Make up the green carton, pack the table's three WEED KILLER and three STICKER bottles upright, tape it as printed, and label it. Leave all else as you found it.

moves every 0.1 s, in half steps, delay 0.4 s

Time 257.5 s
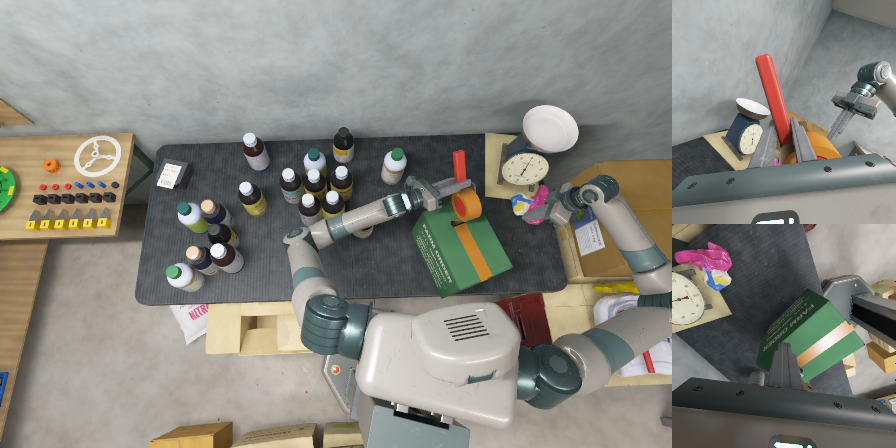C571 R652790350473596505453491412000e703736268 L602782387594499535527440425024e460786332

R495486451506446510500 L459516589477498492500
R496484450506446510500 L463518578479498493500
R498484451508446511500 L474524554481500494500
R498484451508446511500 L485528531481500494500
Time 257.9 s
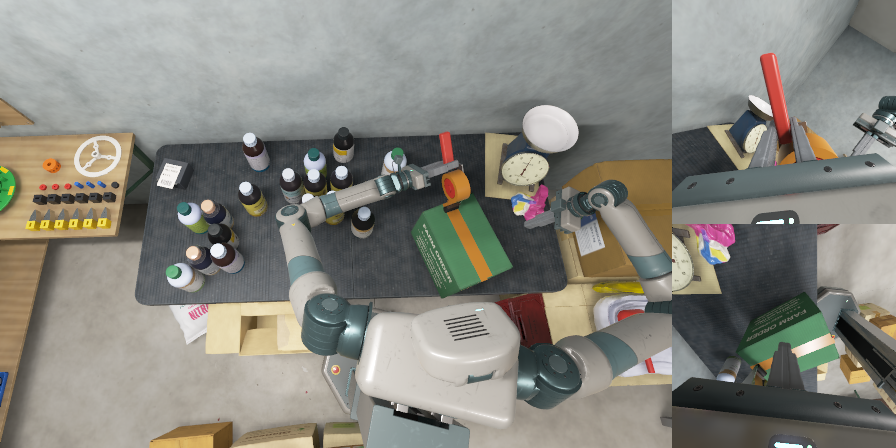C571 R652788343466594500480492402000e705734263 L595785406594499535522425437022e457768346

R499486449508446511500 L494536510482500495500
R500486452506450510500 L499538497485500494500
R498490462503462506500 L502532488
L506524478491500495500
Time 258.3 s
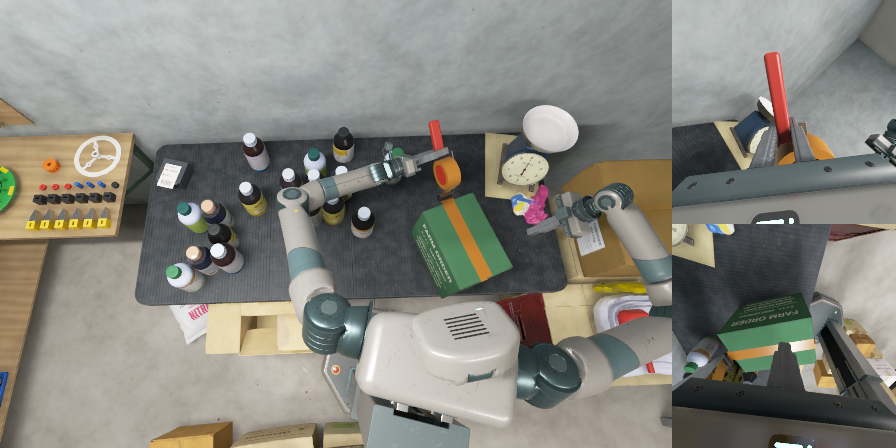C571 R652786336463592493508496400000e706734260 L590789418594499535520418446022e459760351

hold
L502508485495500497500
L502514485497500498500
L504528484498500499500
